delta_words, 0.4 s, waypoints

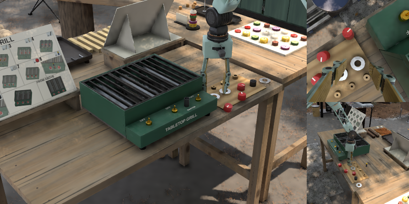R 261 981 1765, 0 100 0, -100 0 -1, 74. Base. Camera 1043, -1 51 86, 100 2 0

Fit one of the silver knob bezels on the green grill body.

R down 29 away 1 B500500500
